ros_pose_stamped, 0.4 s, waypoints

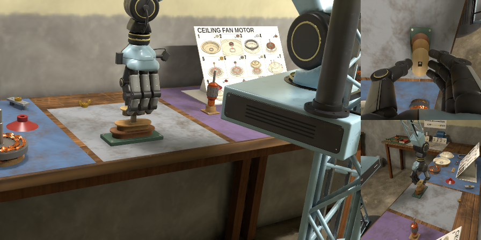R 517 159 105, -1 0 -100, -96 30 1, 37, tips 0 -33 176, 30 26 178, 0 27 178, -30 26 178. Camera -452 1152 540, 59 -74 -32, -75 -65 10
pose: {position: {x: 0.5172, y: 0.1589, z: 0.1045}, orientation: {x: 0.593, y: -0.805, z: -0.006, w: 0.004}}
gripper: {position: 0.0372}
thumb: {thumb_x: 0.0000, thumb_y: -0.0330, thumb_z: 0.1758}
index: {index_x: 0.0303, index_y: 0.0261, index_z: 0.1777}
middle: {middle_x: 0.0000, middle_y: 0.0275, middle_z: 0.1782}
ring: {ring_x: -0.0303, ring_y: 0.0261, ring_z: 0.1779}

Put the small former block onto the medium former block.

pose: {position: {x: 0.5175, y: 0.1592, z: 0.0950}, orientation: {x: 0.594, y: -0.805, z: -0.005, w: 0.004}}
gripper: {position: 0.0227}
thumb: {thumb_x: 0.0000, thumb_y: -0.0218, thumb_z: 0.1727}
index: {index_x: 0.0303, index_y: 0.0209, index_z: 0.1762}
middle: {middle_x: 0.0000, middle_y: 0.0212, middle_z: 0.1764}
ring: {ring_x: -0.0303, ring_y: 0.0210, ring_z: 0.1762}
